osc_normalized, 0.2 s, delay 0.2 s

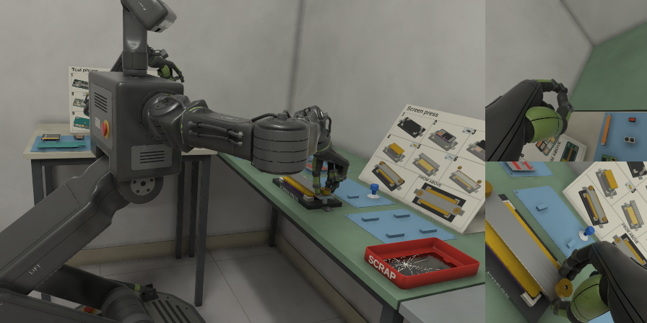R 430 -336 54, 3 -3 -100, 99 11 2, 34, tips 15 22 125, 24 71 125, 6 72 125, -10 41 64, -21 39 58. L 326 468 231, 31 15 -94, -85 -39 -34, 0, tips 33 -78 94, 29 -110 121, 5 -40 64, -10 -37 59, -22 -38 55. Base. Camera -331 -1019 403, 55 78 -28, 83 -55 8

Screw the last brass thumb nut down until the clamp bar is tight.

[-0.005, 0.003, -0.002, -0.013, 0.012, 0.489, 0.43, 0.001, 0.046, -0.009, 0.002, -0.018, -0.001, 0.000, -0.015, -0.003, 0.000, -0.006, -0.001, 0.000, 0.000, 0.000, 0.000, 0.000, 0.000, 0.000, 0.000, 0.000, 1.00, 0.000, 0.000, 0.000, 0.000, 0.000, 0.000, 0.000, 0.000, 0.000, 0.000, 0.000, 0.000, 0.000, 0.000, 0.000, 0.000, 0.000, 0.000]
